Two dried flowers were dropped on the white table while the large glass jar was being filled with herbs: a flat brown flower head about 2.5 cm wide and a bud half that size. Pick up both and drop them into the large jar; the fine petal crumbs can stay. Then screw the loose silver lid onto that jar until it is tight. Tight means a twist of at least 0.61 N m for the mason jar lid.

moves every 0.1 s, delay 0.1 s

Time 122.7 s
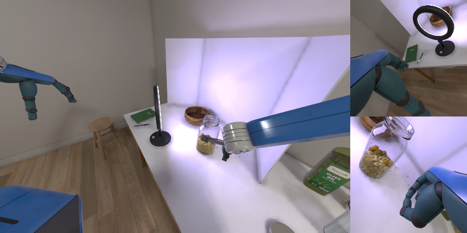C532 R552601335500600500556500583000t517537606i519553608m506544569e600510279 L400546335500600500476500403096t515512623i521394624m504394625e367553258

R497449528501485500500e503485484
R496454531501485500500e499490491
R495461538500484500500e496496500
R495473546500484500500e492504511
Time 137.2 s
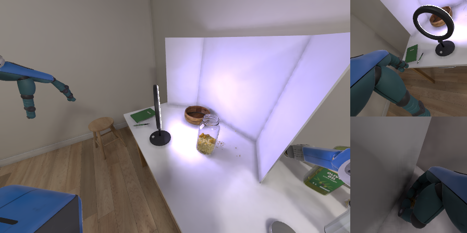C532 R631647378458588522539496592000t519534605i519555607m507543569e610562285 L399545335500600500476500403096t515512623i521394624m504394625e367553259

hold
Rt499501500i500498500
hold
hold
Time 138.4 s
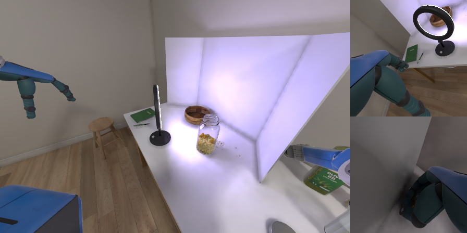C532 R631647378458588522539496592000t518537605i519552607m507543569e610562285 L399545335500600500476500403096t515512623i521394624m504394625e367553259

Ri500499500
Ri500499500
hold
hold
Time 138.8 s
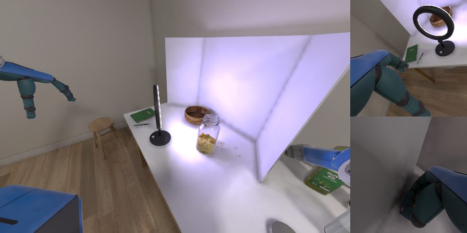C532 R631647378458588522539496592000t518537605i519551607m507543569e610562285 L399545335500600500476500403096t515512623i521394624m504394625e367553258

Rt499501501
hold
hold
hold
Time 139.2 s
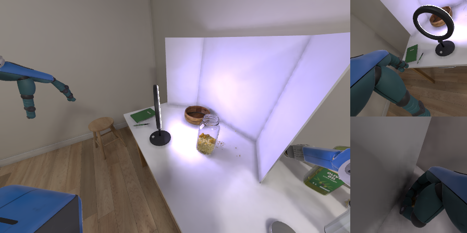C532 R631647378458588522539496592000t518538605i519551607m507543569e610562285 L399545335500600500476500403096t515512623i521394624m504394625e367553259

Rt500501500i500498500
hold
hold
Ri500498499
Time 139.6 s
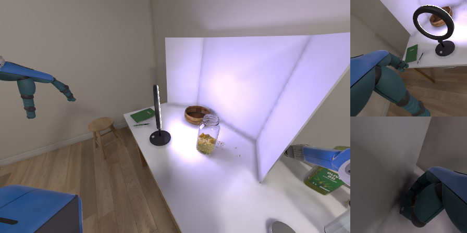C532 R631647378458588522539496592000t518538605i519550608m507543569e610562285 L399545335500600500476500403096t515512623i521394624m504394625e367553259

hold
Rt499502500
hold
hold
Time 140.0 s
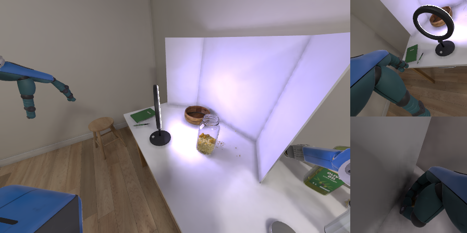C532 R631647378458588522539496592000t518538605i519550608m507543568e610562285 L399545335500600500476500403096t515512623i521394624m504394625e367553259

hold
hold
hold
hold
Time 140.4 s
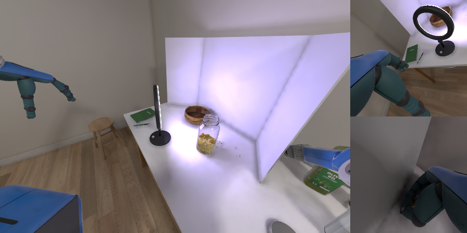C532 R631647378458588522539496592000t518539605i519550608m507543568e610562285 L399545335500600500476500403096t515512623i521394624m504394625e367553259

hold
hold
hold
hold
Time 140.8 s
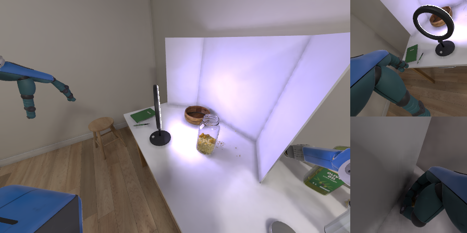C532 R631647378458588522539496592000t518539605i519550608m507543568e610562285 L399545335500600500476500403096t515512623i521394624m504394625e367553259

hold
hold
hold
hold
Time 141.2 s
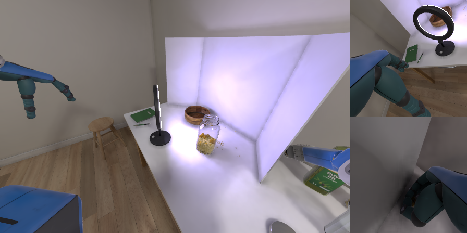C532 R631647378458588522539496592000t518539605i519550608m507543568e610562285 L399545335500600500476500403096t515512623i521394624m504394625e367553259

hold
hold
hold
hold
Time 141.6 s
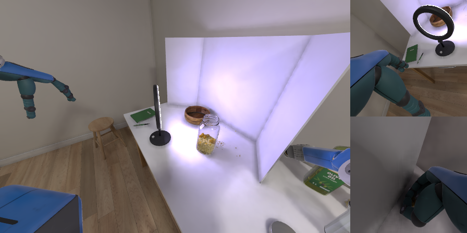C532 R631647378458588522539496592000t518539605i519550608m507543568e610562285 L399545335500600500476500403096t515512623i521394624m504394625e367553259

hold
hold
hold
hold
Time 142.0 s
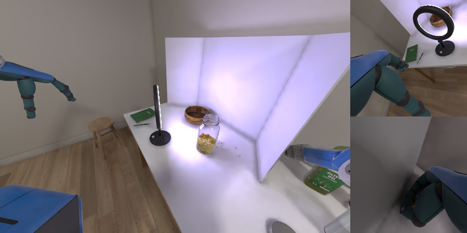C532 R631647378458588522539496592000t518539605i519550608m507543569e610562285 L399545335500600500476500403096t515512623i521394624m504394625e367553259

hold
hold
hold
hold
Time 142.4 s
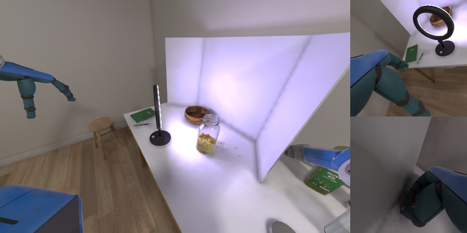C532 R631647378458588522539496592000t518539605i519550608m507543568e610562285 L399545335500600500476500403096t515512623i521394624m504394625e367553259

hold
hold
hold
hold
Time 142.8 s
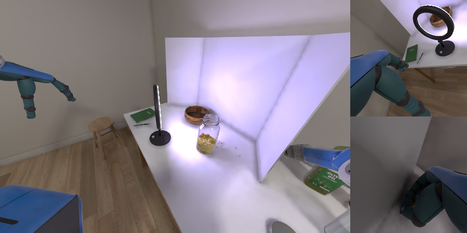C532 R631647378458588522539496592000t518539605i519550608m507543568e610562285 L399545335500600500476500403096t515512623i521394624m504394625e367553259

hold
hold
hold
hold
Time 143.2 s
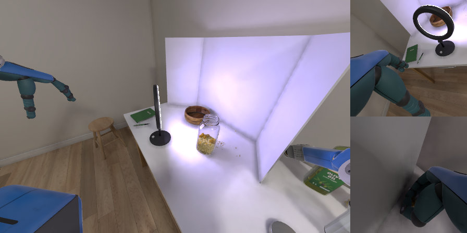C532 R631647378458588522539496592000t518539605i519550608m507543568e610562285 L399545335500600500476500403096t515512623i521394624m504394625e367553259

hold
hold
R501496499t500501500i500500499
R501491499t499495501i499508500m500500502
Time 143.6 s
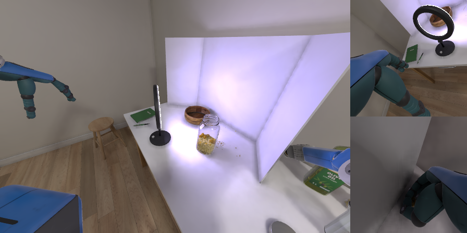C532 R631647378458588522539496592000t518539605i519550608m507543569e610562285 L399545335500600500476500403096t515512623i521394624m504394625e367553259

R503486499500499499500t499488501i498517500m500500505
R503485498500498498500t499486501i498517500
R503487497499496496500i498513500m500500502
R503491497499495493500t500494500m500500502
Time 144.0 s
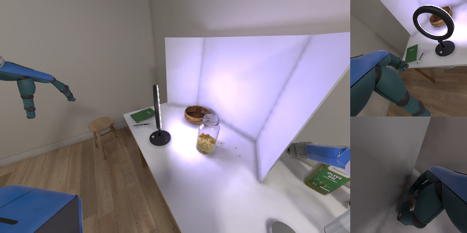C532 R632643378460589521537495593013t517527607i517567607m507543573e611558284 L399544335500600500476500403096t515512623i521394624m504394625e367553258

R503493498498493492500
R503495498498493491500i500501500
R503494498498493492500
R502495498498494493500
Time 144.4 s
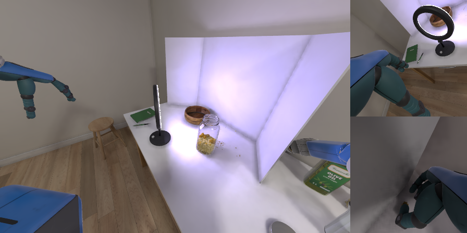C532 R634641377468593516529494596019t517523607i517571608m507543574e610555285 L399545335500600500476500403096t515512623i521394624m504394625e367553258

R502496498499495494500
R501496498499496496500
hold
R501498499500500499500
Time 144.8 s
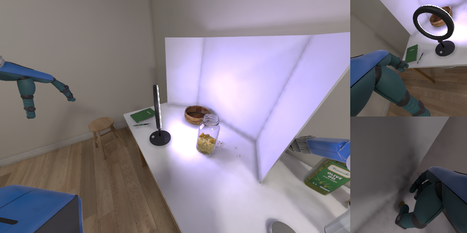C532 R635640377474596512522494597019t517523607i517571608m507543574e609554286 L399545335500600500476500403096t515512623i521394624m504394625e367553258

hold
hold
hold
hold
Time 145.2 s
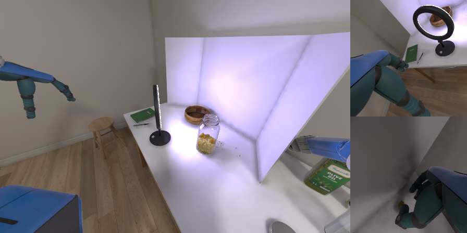C532 R635640377475596512522493597019t517523607i517571608m507543574e609553286 L399545335500600500476500403096t515512623i521394624m504394625e367553258

R500504498
R500510498
R499515498
R500515499
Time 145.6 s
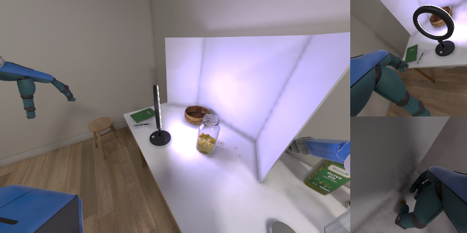C532 R635642377475596512522493597019t517523607i517571608m507543574e609555286 L399545335500600500476500403096t515512623i521394624m504394625e367553258

R500512499
R500508499
R500504499
hold
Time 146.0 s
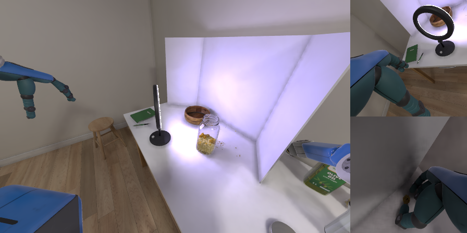C532 R635646377475596513522493597019t517523606i517571608m507543574e608560286 L399545335500600500476500403096t515512623i521394624m504394625e367553258

hold
Rt500505500i500495500
hold
Ri501495500
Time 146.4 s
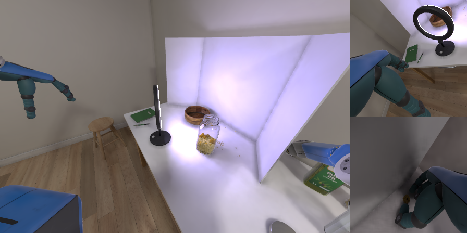C532 R635647377475596512522493597016t517525606i517569608m507543574e608561287 L399545335500600500476500403096t515512623i521394624m504394625e367553259

Rt500502501i501495500
Ri501495500
Rt500501501i501495500
Rt500503500i500495500
